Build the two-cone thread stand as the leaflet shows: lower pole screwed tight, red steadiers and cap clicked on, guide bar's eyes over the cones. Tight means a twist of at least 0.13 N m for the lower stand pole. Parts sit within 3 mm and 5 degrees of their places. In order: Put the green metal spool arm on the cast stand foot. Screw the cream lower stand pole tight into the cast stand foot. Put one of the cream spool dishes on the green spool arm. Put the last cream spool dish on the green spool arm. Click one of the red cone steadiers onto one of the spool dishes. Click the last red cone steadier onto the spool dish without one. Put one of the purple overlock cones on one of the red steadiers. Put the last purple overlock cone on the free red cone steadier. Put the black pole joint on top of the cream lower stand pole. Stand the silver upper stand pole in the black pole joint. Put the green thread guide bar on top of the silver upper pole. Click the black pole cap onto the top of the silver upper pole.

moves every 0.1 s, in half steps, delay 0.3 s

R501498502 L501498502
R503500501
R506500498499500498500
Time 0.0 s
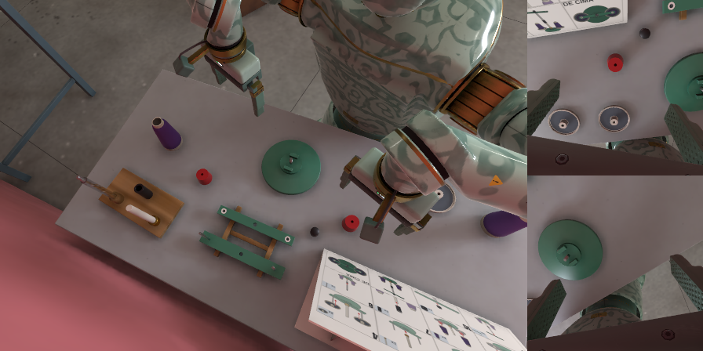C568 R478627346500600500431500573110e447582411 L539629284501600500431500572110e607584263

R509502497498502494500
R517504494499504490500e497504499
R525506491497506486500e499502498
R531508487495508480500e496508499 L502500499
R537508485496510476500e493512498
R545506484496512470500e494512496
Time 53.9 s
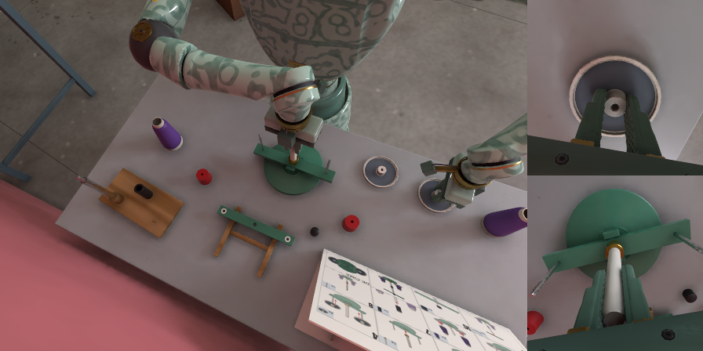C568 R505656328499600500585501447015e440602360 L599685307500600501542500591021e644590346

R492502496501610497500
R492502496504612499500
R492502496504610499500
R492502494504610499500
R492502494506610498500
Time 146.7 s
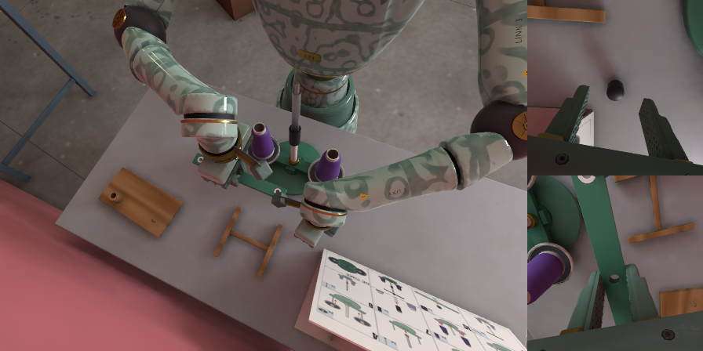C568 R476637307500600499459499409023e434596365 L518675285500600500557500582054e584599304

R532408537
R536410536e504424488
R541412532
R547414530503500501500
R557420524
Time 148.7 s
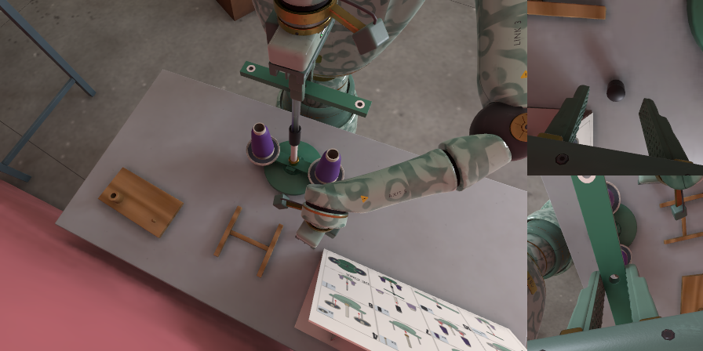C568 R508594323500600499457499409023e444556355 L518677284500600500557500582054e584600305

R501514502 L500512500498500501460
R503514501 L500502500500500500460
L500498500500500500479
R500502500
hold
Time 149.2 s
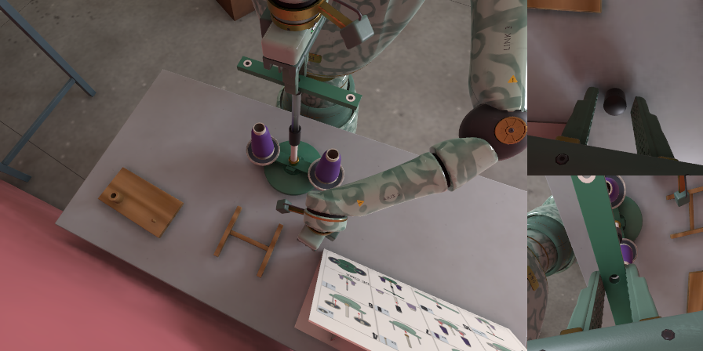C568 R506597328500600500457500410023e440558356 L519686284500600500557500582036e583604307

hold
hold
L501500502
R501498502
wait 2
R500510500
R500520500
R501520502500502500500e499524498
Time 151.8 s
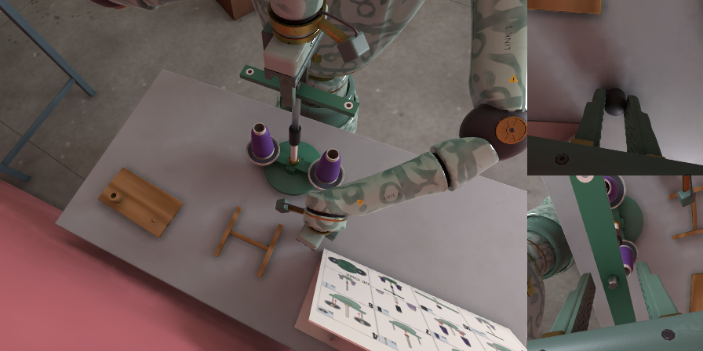C568 R506603328499600500456500410044e440562355 L519685284500600500557500582021e583603306

R469482477500500500506 L495404523
R449502463 L492402526
R431520450 L490400527
R422532443e471548513 L491402529
R420536441498500501500e475554513 L492402531
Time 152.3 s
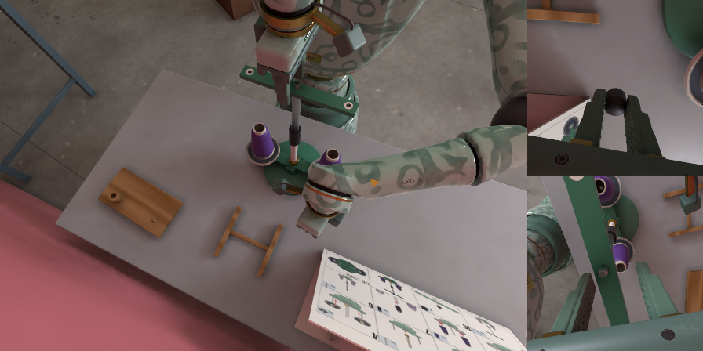C568 R502598326499600500456500410051e439559356 L518662288499600499557501582021e588593302

R423542445 L492404531
R428540447 L490404531
R443526459 L491404533501502497500
R460516472 L491402535
R480508486 L490404538
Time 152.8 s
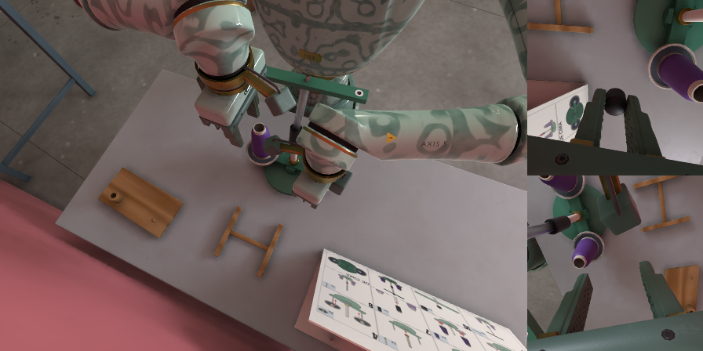C568 R482606311500600501456501410050e432570360 L516635295499600499557501582021e588577299

R494502496498502501500 L488404538
L489406540
L488406543
L488408543
L486408545
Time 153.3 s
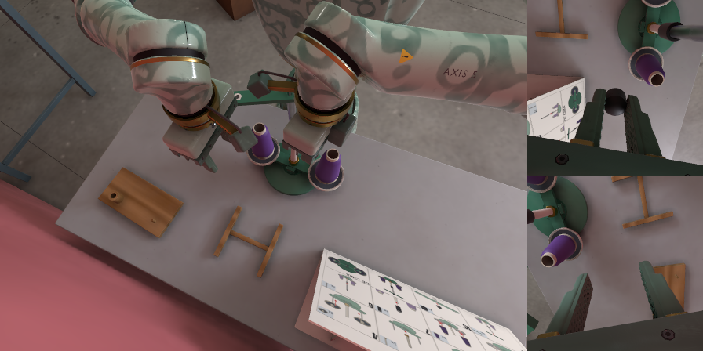C568 R472611305500600501456500410050e431574361 L513609304500600499557500582021e585558299

L486412550
L483420555
L482452562
L480492564
L484538546
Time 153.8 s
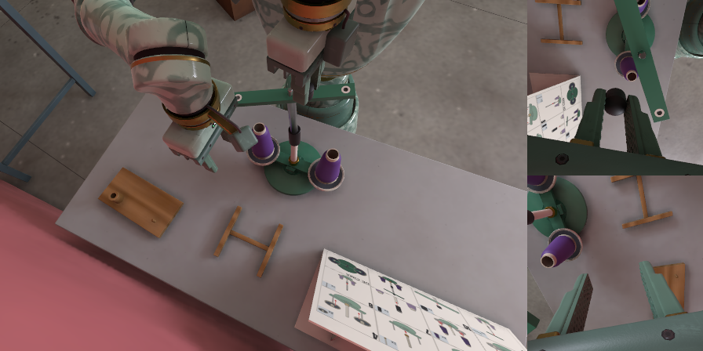C568 R472611305500600500456500410050e431574361 L509584316500600500557500582021e580538304

L493568522
L498566507
L501548502
L501526502
hold
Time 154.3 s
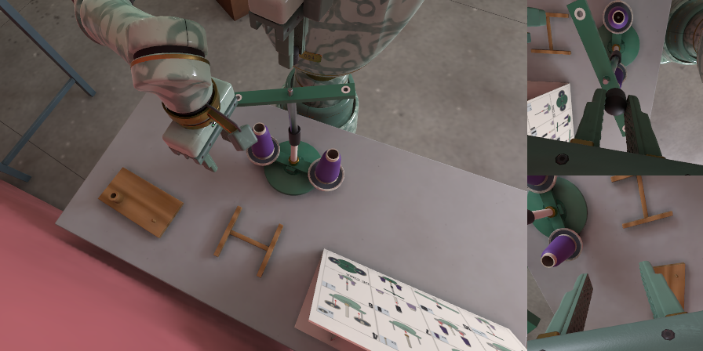C568 R472611305500600500456500410050e431574361 L505586329501600500557500582021e573535306

hold
hold
L500486500
R501496502 L502478499
R501480502 L516484492
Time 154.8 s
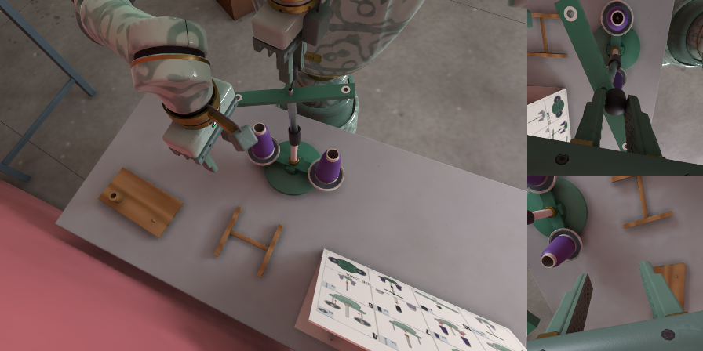C568 R472611305500600500456500410050e431574361 L505593330500600500557500582021e573539304

R501458502 L532494482
R502436499 L551498471
R505420502500498500506e505444496 L565498462e569516490
R524428519499488498500 L574498457e579522495
R544446535501476496500 L577500454
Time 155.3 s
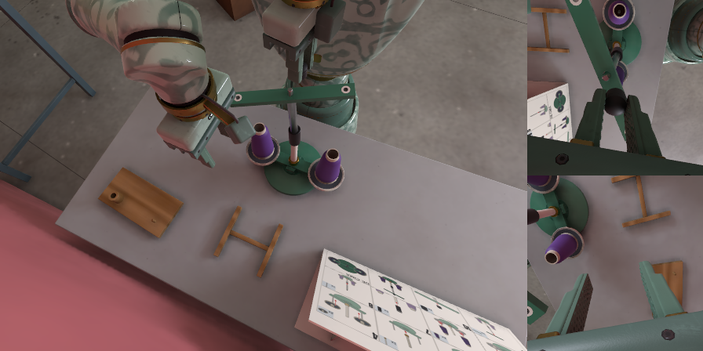C568 R472606305500600500456500410050e431571361 L508590327500600500557500582021e577538304

R561462546502472493500 L579500453
R570478554502472493500 L579498453
R571488556502472493500 L573498455
R568496554502472493500e516504490 L564498460
R562504548504474494500e521516486 L551500469
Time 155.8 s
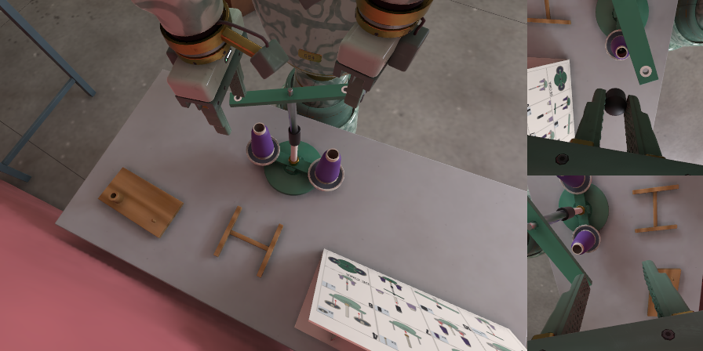C568 R483589312503600500472501404056e432559360 L530589314499600500557500582021e599543304

R553512541504478494500 L537500478
R535518528502486495500 L519500489
R519518517501490497500
R507512508 L498498501
hold
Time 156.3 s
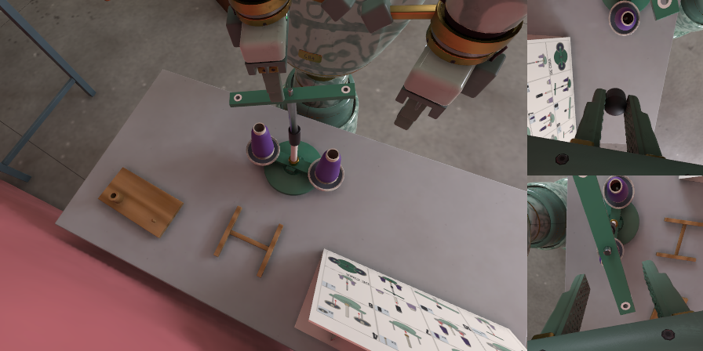C568 R500590325508600504495504400056e437560357 L544590305500600500557500582021e615548308

hold
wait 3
R498500501
hold
R500500500
hold
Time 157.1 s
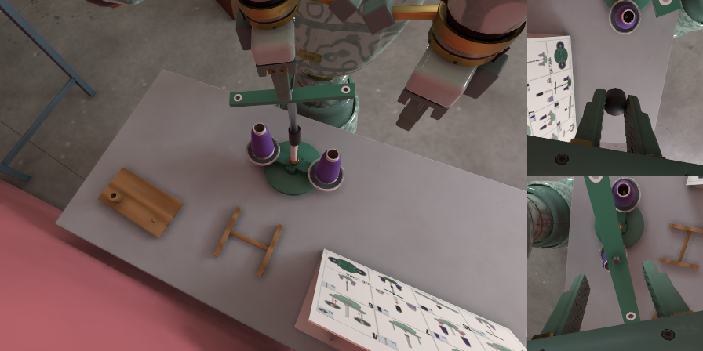C568 R501592326509600505498505400056e437563357 L544589305500600500557500582021e615548308

hold
R504512501499498503500
R509524501499498503496
R509532501
R506534500498500501493
R504532501
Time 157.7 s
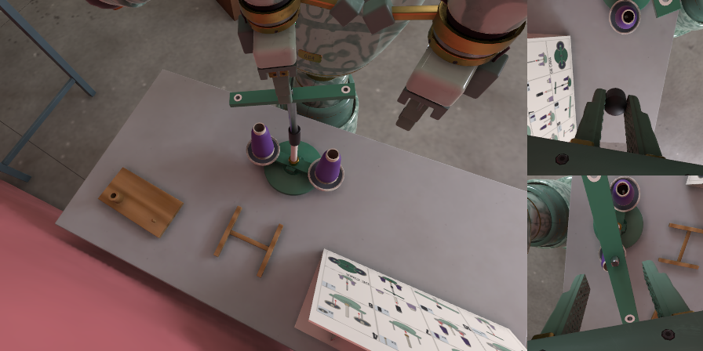C568 R502594326508600504499504400056e438564357 L544589305500600500557500582021e615548308

R503526503
R501514504
hold
R500500500
R500500500500500500460
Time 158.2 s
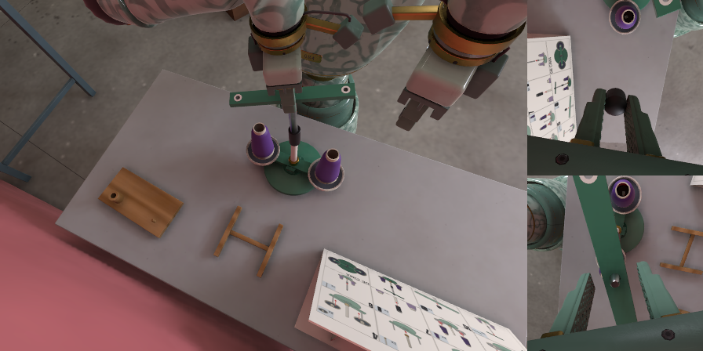C568 R503603326507600504499504400045e438570356 L544589305500600500557500582021e615548308

R501500502500500500460
R501498502500500500463
hold
hold
hold
R501500502500506500500e502504499
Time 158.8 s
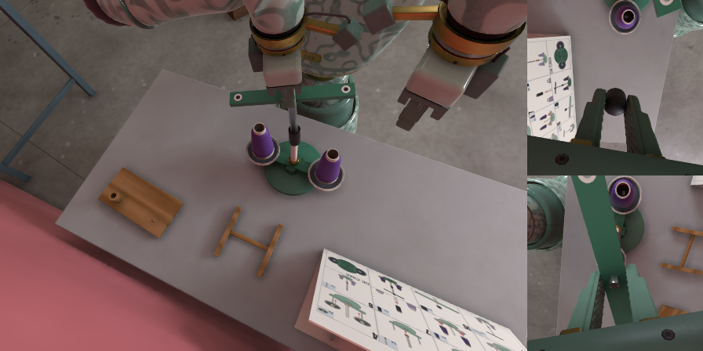C568 R503603326507600504499504400023e438571356 L544589305500600500557500582021e615548308

R501500504501512502500e502500499
R504500505499520504500
R506500506499526504500
R507500508498530505500
R505500509498532507500
R505500509500530506500
